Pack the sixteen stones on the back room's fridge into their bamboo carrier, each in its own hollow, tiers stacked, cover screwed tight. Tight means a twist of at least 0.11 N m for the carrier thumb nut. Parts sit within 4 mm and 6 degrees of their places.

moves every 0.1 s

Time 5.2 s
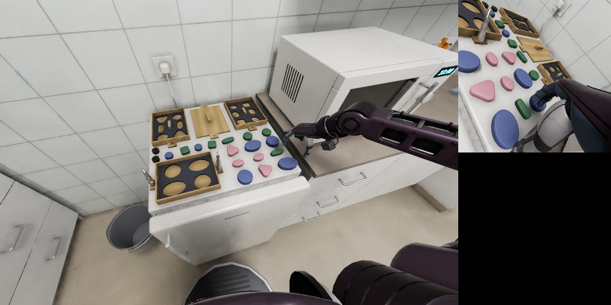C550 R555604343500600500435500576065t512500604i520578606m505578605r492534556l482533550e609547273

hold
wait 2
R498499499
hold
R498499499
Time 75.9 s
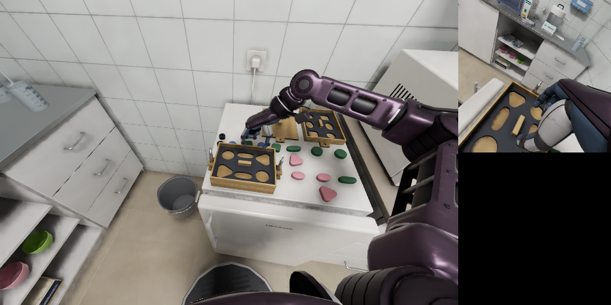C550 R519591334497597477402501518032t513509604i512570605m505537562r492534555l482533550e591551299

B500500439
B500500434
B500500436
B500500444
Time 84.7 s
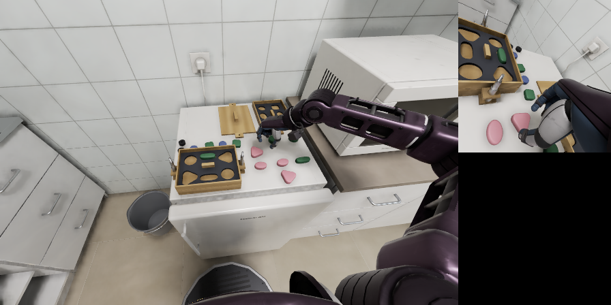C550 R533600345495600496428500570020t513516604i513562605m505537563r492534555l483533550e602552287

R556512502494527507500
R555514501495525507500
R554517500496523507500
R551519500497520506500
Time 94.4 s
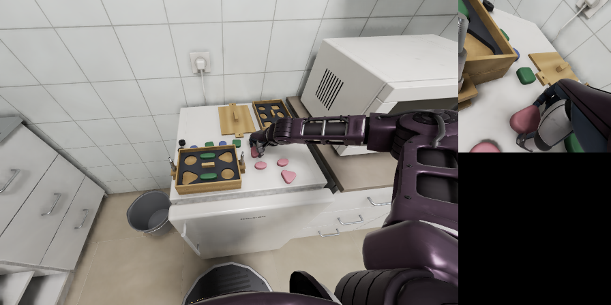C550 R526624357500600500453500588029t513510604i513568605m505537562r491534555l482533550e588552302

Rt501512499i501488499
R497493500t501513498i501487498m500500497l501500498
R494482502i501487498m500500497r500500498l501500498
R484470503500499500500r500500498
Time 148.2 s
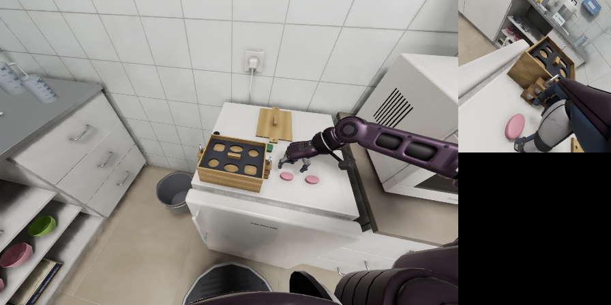C550 R551612328500600500402500521038t512504604i513574605m506536562r491534555l482532550e610552273

R499508500
R499516500
R499523500
R499523500t500505500i500494500
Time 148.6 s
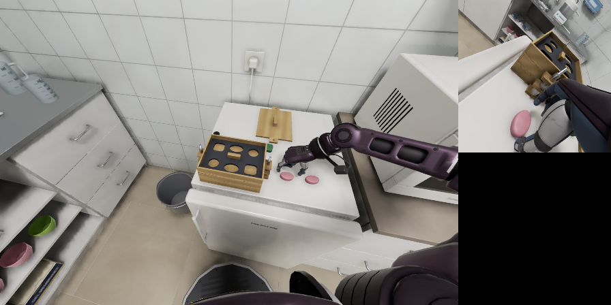C550 R551619328500600500402500521038t512504604i513574605m506536562r491534555l482532550e609553274

R498519499
R499513499t500505500i500494500
Rt500504500i500495500
R499502499t500504500i500495500
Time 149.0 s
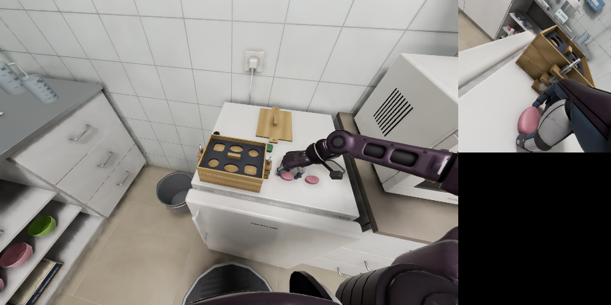C550 R551623328500600500402500521030t512509604i513567605m506536562r491534555l482532550e609555276

Rt500504500i500495500
Rt500502500i500498500
Rt501507499i501493499m500500498r500500498l501501499
Rt501512499i501489499m500500497l501500498
Rt501512499r500500497
R499493501t501513498i501487498m500500497l501500498
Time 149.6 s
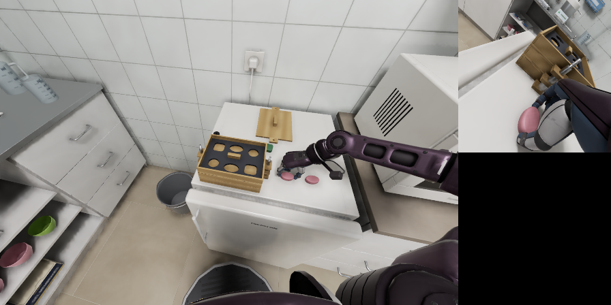C550 R551623328500600500402500521027t512511604i513565606m506536559r491534553l482533548e609555276

R499481504m500500497r500500498l501500498
R497468510r500500498e500491502
R494457517m500500497r500500498l500500498e498488508
R487453523e491487517
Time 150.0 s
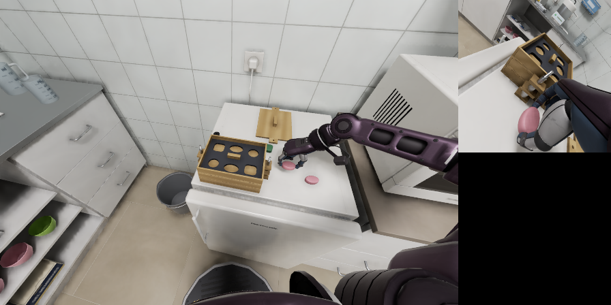C550 R549610333500600500402500521027t513511604i513565605m506537556r492534551l483533546e608552277

R478455527m500500497r500500498l500500498e485486526
R468462529
R458472529m500501498r500501498l500501498
R450484525
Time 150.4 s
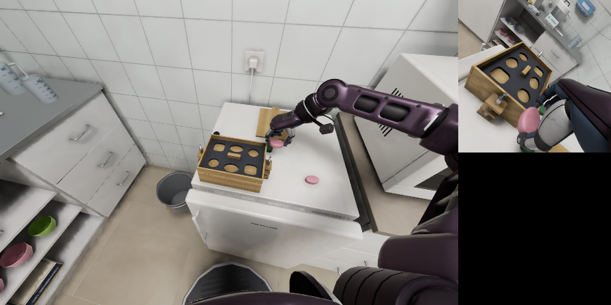C550 R538597343500600500402500521027t513511604i513565605m506537553r492534549l482533544e601546288

R445493521
R443502514
R443507506r500501499l500501499e467495529
R450510499e472495522
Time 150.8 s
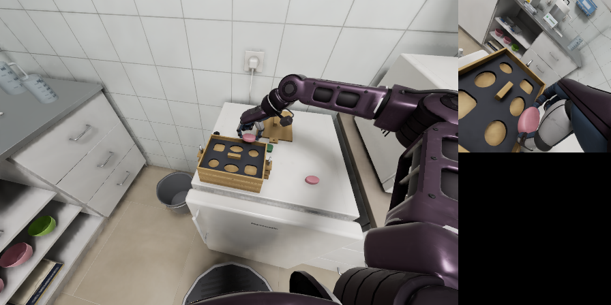C550 R514597349500600499402501521027t513511604i513565605m506537553r492535548l482534543e587544302

R463508494
R477506492
hold
R497500497500501500500
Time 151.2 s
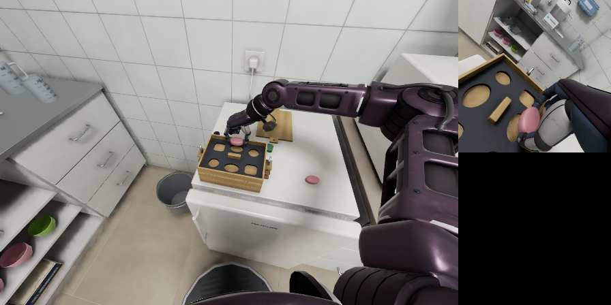C550 R506599348500600500402500521027t513511604i513565605m506537553r492535548l482535543e581543307

hold
hold
R499509499
R500518499t501510499i501490498r500501499
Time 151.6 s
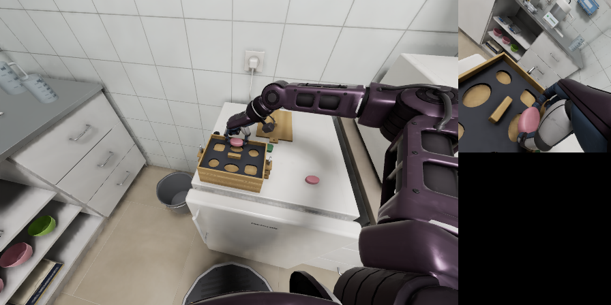C550 R506601348500600500402500522027t513511604i513565605m506537553r492535548l482535543e581543307

R500520499t500503500i500497500r500501500
R500515499t500499500i500501500r500499500
R499508499t500497500i500503500r500499500
Rt500495500i500505500
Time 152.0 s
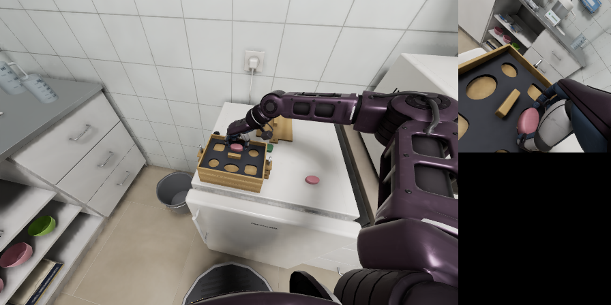C550 R506607348500600500402500522030t513509604i513566605m506537553r492535547l482535543e581547307

Ri500504500
Rt500498500
Ri500502500
R500494499
R500484499
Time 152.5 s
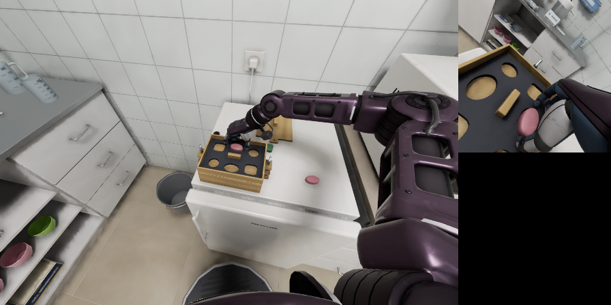C550 R506606348500600500402500522035t513506604i513571605m506537553r492535547l482535543e581547307

R505472497500499500500t500498500i500504500m500499504r500500502l500500502
R516465493500498500500i500503500m500499506r500499505l500499503e516485487
R529465488500498500500m500499506r500499504l500498505e525486479
R541473484500498500500m500500505l500499503e532492472
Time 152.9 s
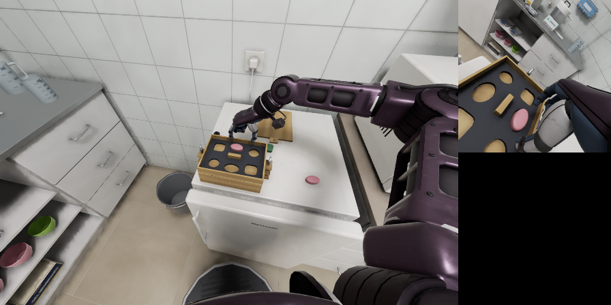C550 R512594346500600500402500520038t512505604i513574605m506536558r492534551l482534546e587541302

R547485482500497500500m500500504r500500502
R550494481500496500500l501500501
R551502481499496500500r500500502l501500501
R550507481499496499500r500500502l500500501
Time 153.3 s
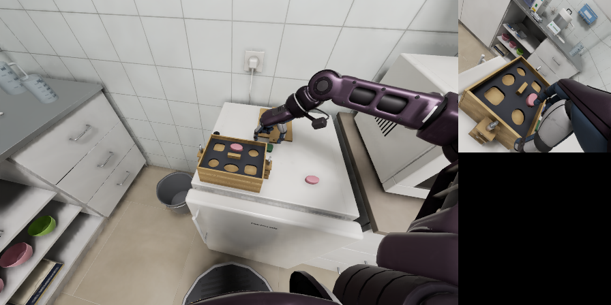C550 R532590339499600501401499516038t513504604i513574605m506536562r492534553l482533548e600544289

R550513481499496499500l500500501
R549516481500496499500r500500502l500500501
R548520482500497500500l500500501
R547524483500497500500l500500501
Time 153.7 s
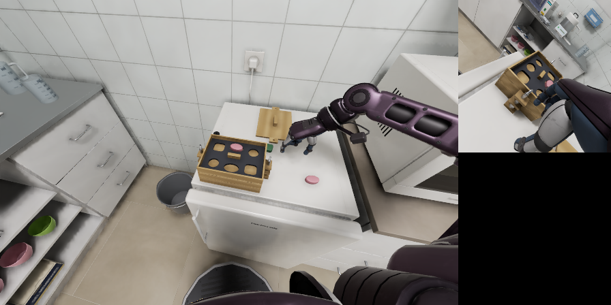C550 R552596332500600501401500511038t513504604i513574605m506536562r492534555l482533549e609549275

R543527484499497499500
R539529486499497499500
R532528488
R523524492500499499500
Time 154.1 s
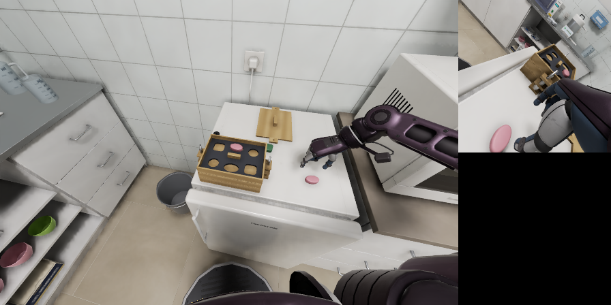C550 R568608326499600500400500507038t513504604i513574605m506536562r492534556l482533550e612552266

R513515495500499499500
hold
R500501499
hold
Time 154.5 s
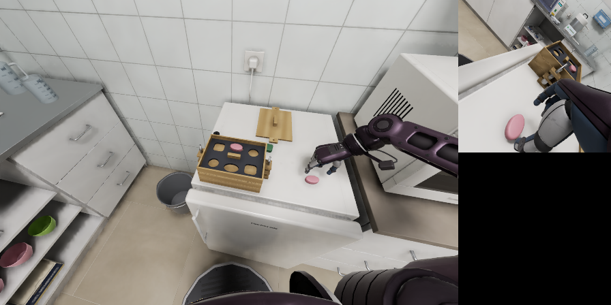C550 R572612325500600500400500506038t513504604i513574605m506536562r492534556l482533550e613553265

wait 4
R499500501
hold
hold
hold
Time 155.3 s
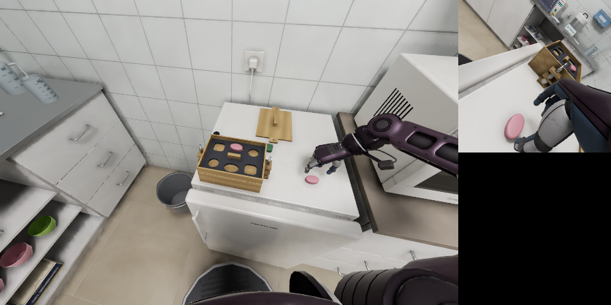C550 R572612325500600500400500506038t513504604i513574605m506536562r492534556l482533550e613553265

R499508499
R499516499
R499523500
R499523500t500506500i500496500
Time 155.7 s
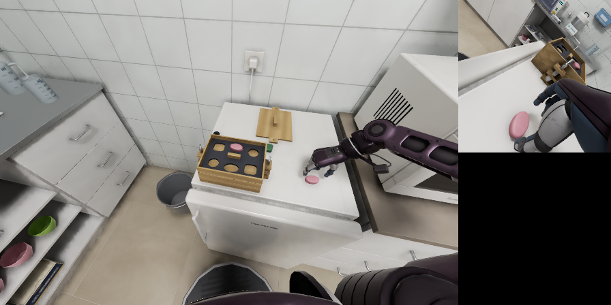C550 R572617325500600500400500506038t513504604i513574605m506536562r492534556l482533550e612553267

R499519500
R499513499i500496500
R499506499t500504500i500495500
Rt500504500i500495500
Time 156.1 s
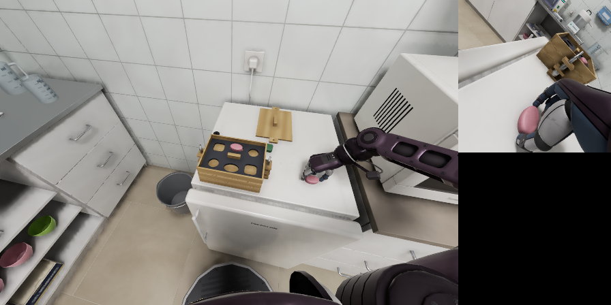C550 R572624325500600500400500506030t513510604i513569605m506536562r492534556l482533550e612554268

Rt500504500i500495500
Rt500501500i500498500
Rt500505500i500494500m500500499r500500499
Rt501510499i501490499m500500497r500500497l501500498
Rt501512499i501488498
R498494500t501514498i501487498m500500497
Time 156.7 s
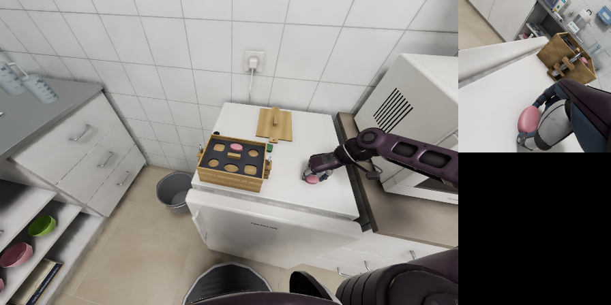C550 R572623325500600500400500506027t513512604i513566606m506536560r492534553l482533548e612554268

R496483500m500500497r500500498l500500498
R489471500500501500500r500500498
R479462500m500500497r500500498l500500498
R469459501500502500500
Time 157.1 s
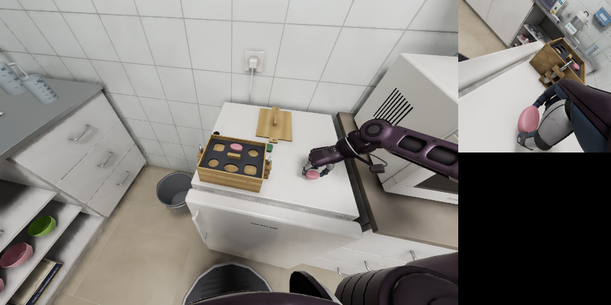C550 R568614325500600500400500507026t513512604i512565605m506536557r492534551l482533546e612553267

R462461501500503500500m500500497r500500498l500501498
R457466501500503500500
R452470501500503501500
R450474501500503501500m500501499r500501498l500501498
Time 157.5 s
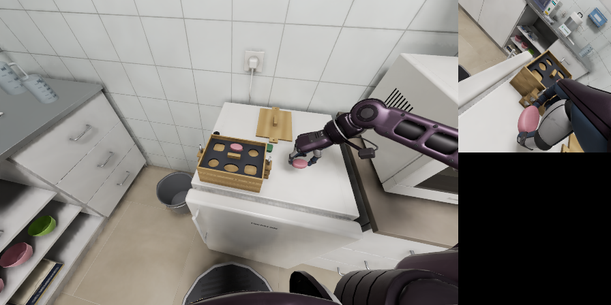C550 R554601326501600500401501511026t513512604i512565605m506536554r492534549l482534544e611551271

R448477502500504501500
R446482502500504500500e483481530
R445487502500504500500
R445492501500503500500t500513498r499501499
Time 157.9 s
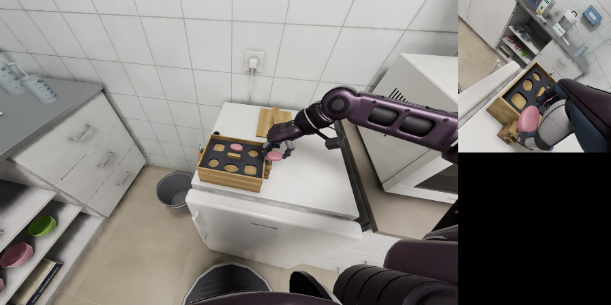C550 R530592327501600500401501516027t513512604i512565605m506537553r492535548l482535543e604545283

R445498501500503501500
R446505501500503501500
R449513501500503501500e467495534
R458519500e470497528
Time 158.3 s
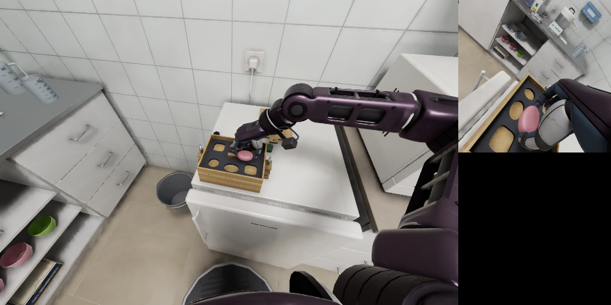C550 R509593327500600499402501520027t512512604i512566605m506537553r491535547l482535543e592541298

R471519500e479502519
R484514500501501500500
R493507499
hold
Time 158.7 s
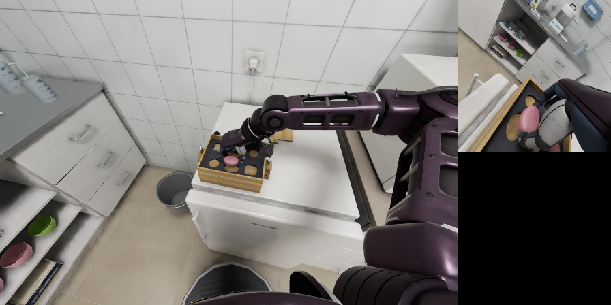C550 R501599327500600500402500522027t512512604i512566605m506537553r491535547l482535543e586542303

R499500499
hold
R499501500
R500509499500502500500
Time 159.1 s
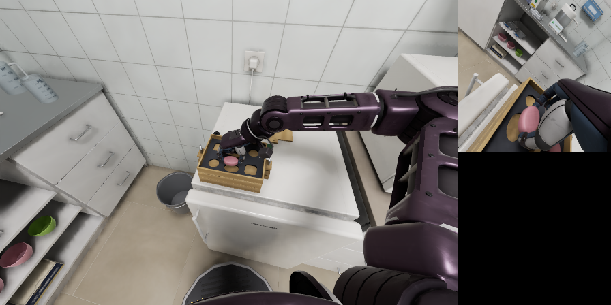C550 R501600327500600500402500522027t512512604i512566605m506537553r491535547l482535543e585542303

R500517498500504500500t501510499i501490499r500501500
R501519498t500503500i500497500r500501500
R500515499t500499500i500501500r500499500
R499508499t500497500i500503500r500499500
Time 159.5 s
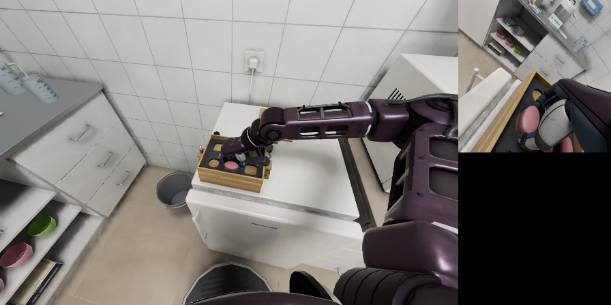C550 R501607327500600500403500525029t512511604i512567606m506537553r491535547l482535543e585545304

Rt500495500i500505500
R499500499t500496500i500504500
Rt500498500
hold
hold
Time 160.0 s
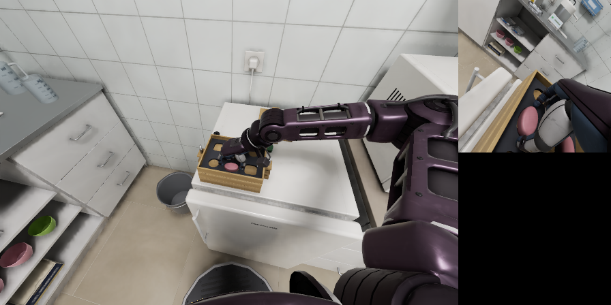C550 R501607327500600500403500525034t512507604i512571606m506537553r492535547l482535543e585546304

R500489500500501500500
R502478502t501501500m500499509r500499508l501498507
R511470510500501500500t501506500i501496500
R522470520500501500500t501511499i501491499m500500505r500500504l500499504
